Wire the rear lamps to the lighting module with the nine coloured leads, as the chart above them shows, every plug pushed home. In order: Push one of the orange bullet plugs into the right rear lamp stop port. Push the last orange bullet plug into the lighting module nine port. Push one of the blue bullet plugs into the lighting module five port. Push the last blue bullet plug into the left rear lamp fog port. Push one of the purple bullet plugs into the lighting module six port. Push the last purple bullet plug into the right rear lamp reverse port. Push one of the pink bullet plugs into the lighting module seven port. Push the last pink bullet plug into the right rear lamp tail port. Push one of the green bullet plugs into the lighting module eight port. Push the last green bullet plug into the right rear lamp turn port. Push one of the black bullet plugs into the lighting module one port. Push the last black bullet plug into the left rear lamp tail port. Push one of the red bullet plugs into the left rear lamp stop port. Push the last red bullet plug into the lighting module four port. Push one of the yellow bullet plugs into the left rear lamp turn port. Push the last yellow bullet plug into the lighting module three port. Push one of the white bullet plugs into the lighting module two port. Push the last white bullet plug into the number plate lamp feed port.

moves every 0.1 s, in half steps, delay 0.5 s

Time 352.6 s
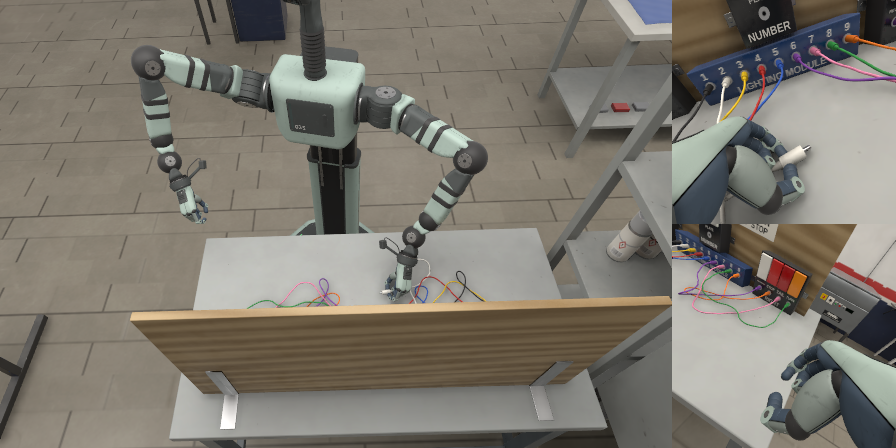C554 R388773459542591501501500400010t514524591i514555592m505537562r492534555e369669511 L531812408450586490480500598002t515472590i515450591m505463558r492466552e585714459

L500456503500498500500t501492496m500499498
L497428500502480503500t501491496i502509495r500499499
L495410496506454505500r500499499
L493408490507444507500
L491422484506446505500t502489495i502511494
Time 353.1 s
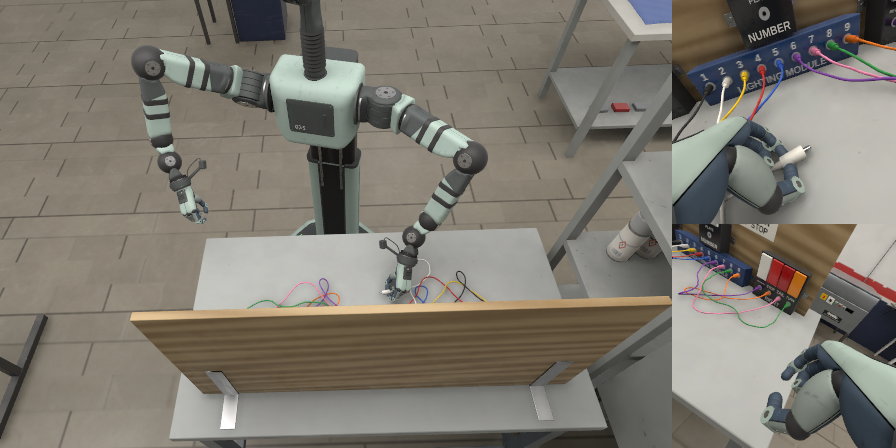C554 R388773459542591501501500400010t514524591i514555592m505537562r492534555e369669511 L531812408450586490480500598002t515472590i515450592m505463555r492466549e585714459

L491436480506448505500t502487493i502513492e457456452
L489442474506448505500t502485492i501515491e434456434
L488446469506448505500t503483491i500516490e417458426
L486448463505444507500t504482490i503517489e398454425
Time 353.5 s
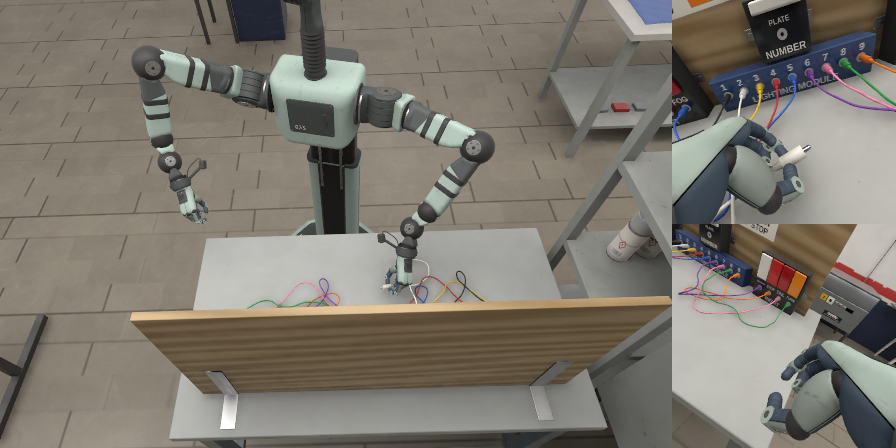C554 R388773459542591501501500400010t514523591i514555592m505537562r492534555e369669511 L531796407451585482460497592002t515471590i516450591m505462553r492464547e590706465

L482448454503438508500e383454428
L477452443504432509500e365450436
L473466431504430509500e354452448
L473486423501432509500e346472459
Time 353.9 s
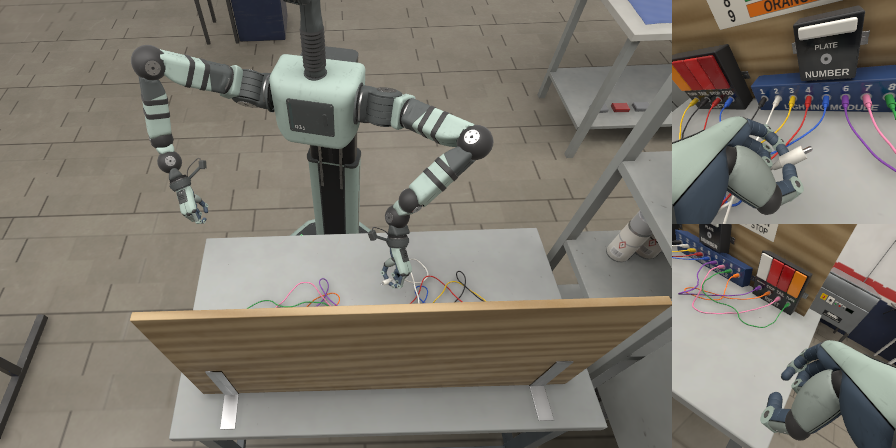C554 R388773459542591501501500400010t514524591i514555592m505537562r492534555e369669511 L529783401456584467430491571002t514471589i516451591m505462553r492464547e579697455

L476510417499436508500e357508466
L482528425499450508500
L491538442499474506500
L502534464498492501500
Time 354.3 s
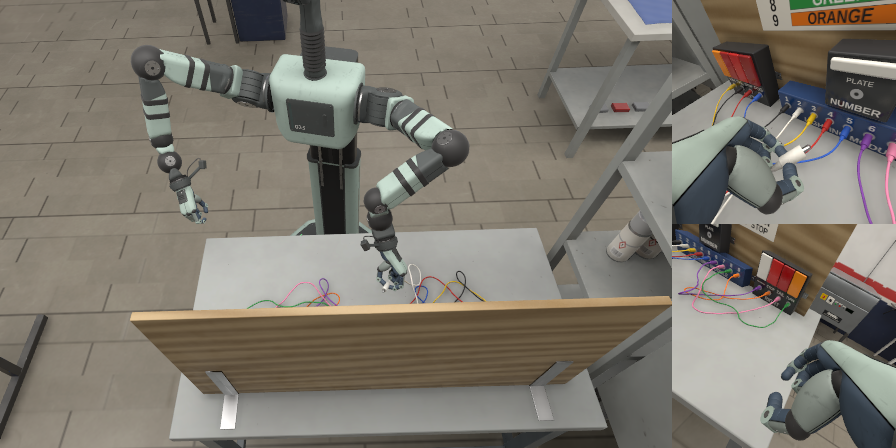C554 R388773459542591501501500400010t514524591i514555592m505537562r492534555e369669511 L526773390469582453407484534001t515471590i515451591m505462553r492464547e554687442

hold
L504502499500500500500t503483491i504516490
Lt502488494i503512493m500500499r500499499
Lt502492497i502508496
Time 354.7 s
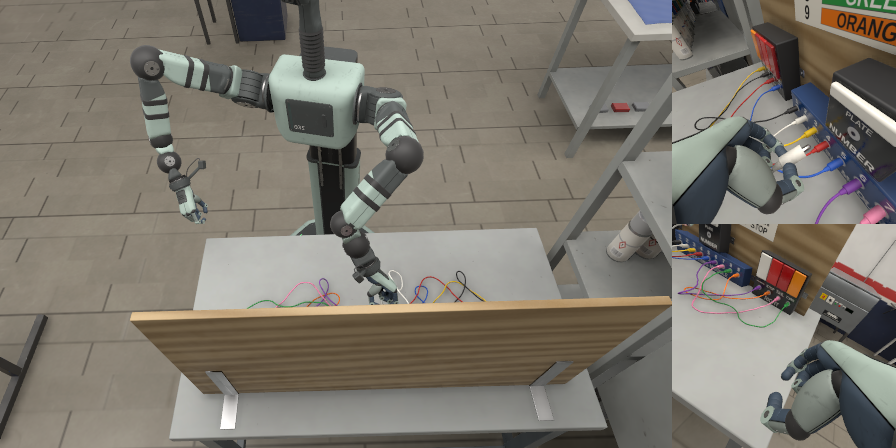C554 R388774459542591501501500400010t514523591i514555592m505537562r492534555e369669511 L521774375484581443402480498001t515471590i515451591m505462553r492464547e534690438

hold
L502500496t501492497
L501502484506500501500i501509495
L503504473510500500500
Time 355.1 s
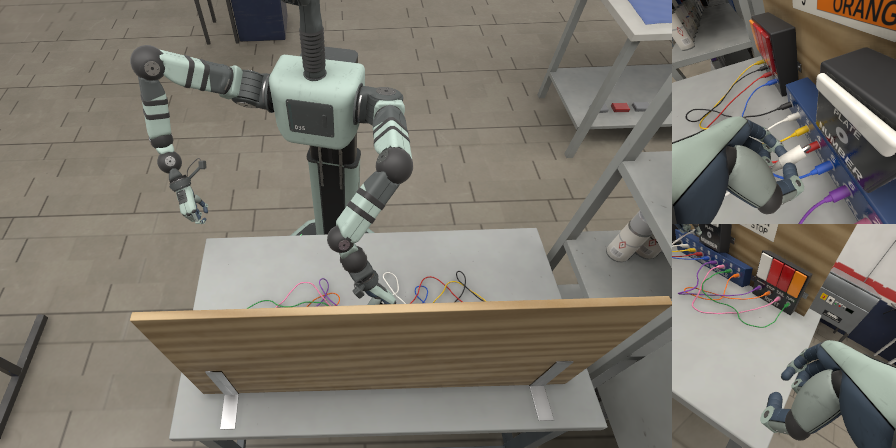C554 R388773459542591501501500400010t514524591i514555592m505537562r492534555e369669511 L522779370486581442402479494001t515471590i515451591m505462553r492464547e530695436

L503506466513500501500
L503506469510500500500
L501502477506502501500
L501498484m500500501
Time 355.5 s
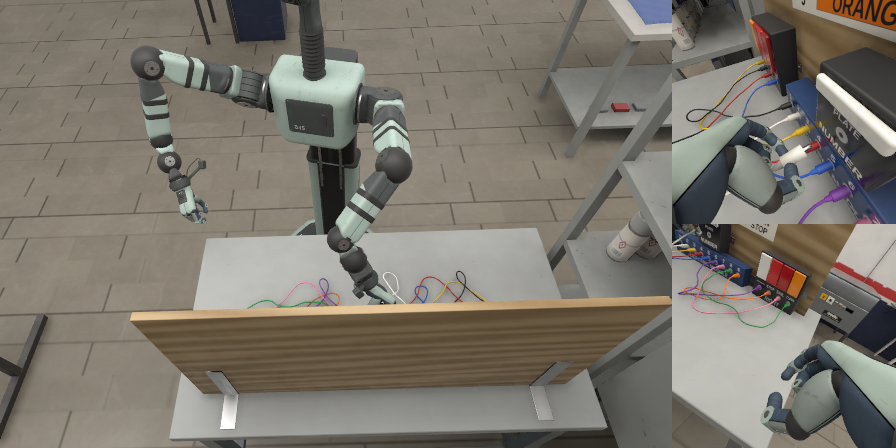C554 R388773459542591501501500400010t514524591i514555592m505537562r492534555e369669511 L521779369486581442402479494002t515471590i516450592m505462552r491463546e530695436

L503498490500500500500
L504498492
hold
hold
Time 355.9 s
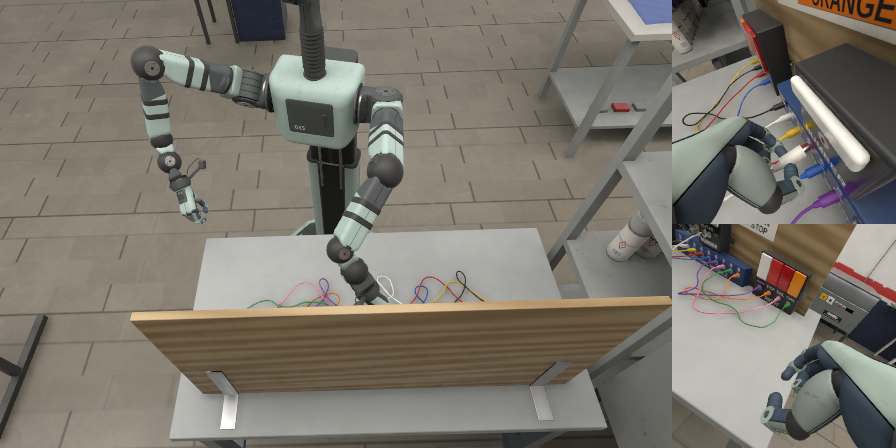C554 R388773459542591501501500400010t514524591i514555592m505537562r492534555e369669511 L521780362486585449402479492002t515471590i515451592m505462552r491463546e523701436

Lt502490495i502510494
Lt502491496i502509495
L503498500t502488494i502512493
L502494496497496500500t503486493i503514492
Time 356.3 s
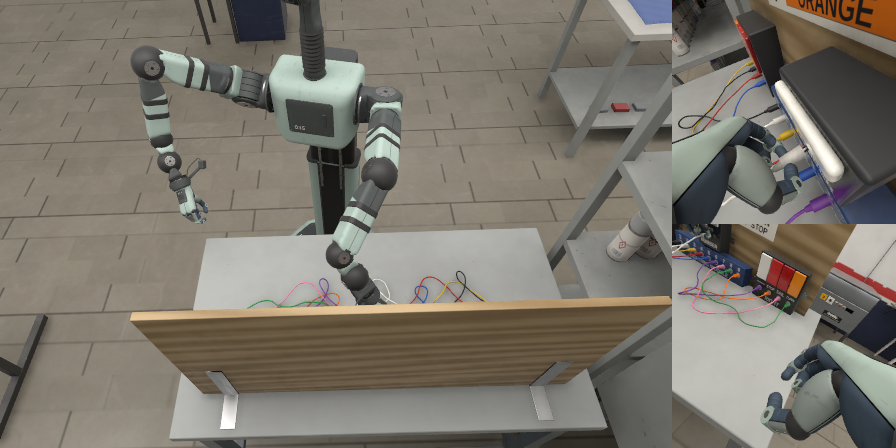C554 R388773459542591501501500400010t514524591i514555592m505537562r492534555e369669511 L521780360486585450402479493002t515471590i515451592m505462553r491463546e521703436

L501490492494496499500t503484491i501516489
L499488488493496500500t503483490i500517487
L501490487490496500500t504482490
L502494486490494500500i504517489
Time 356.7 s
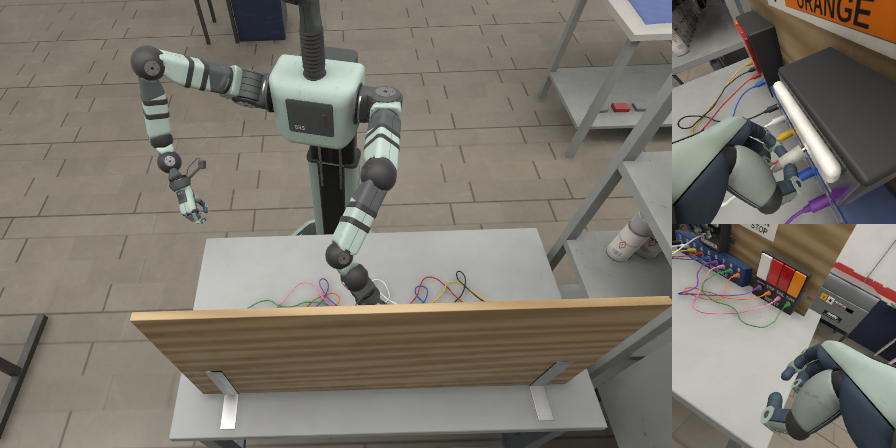C554 R388773459542591501501500400010t514524591i514555592m505537562r492534555e369669511 L521780360486585450402479493002t515471590i516450591m505462553r491463546e521703436

L502496482490496500500
L502496479492498499500t504482489
L501496480
L500496486496500501500
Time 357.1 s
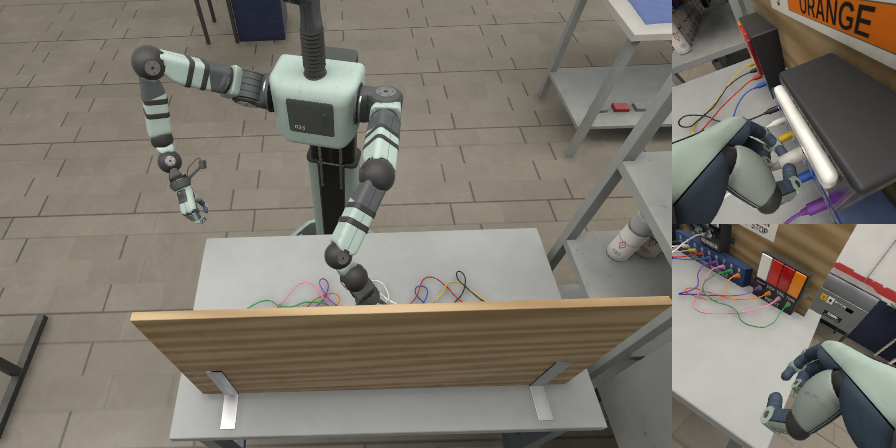C554 R388773459542591500501500400010t514524591i514555592m505537562r492534555e369669511 L521779359487584447403479490001t514470590i515451591m505462553r491463546e519704436

hold
hold
L501496494t505484491i504517489r500501501
L500498503t504491495i502511494m500501503r500502503
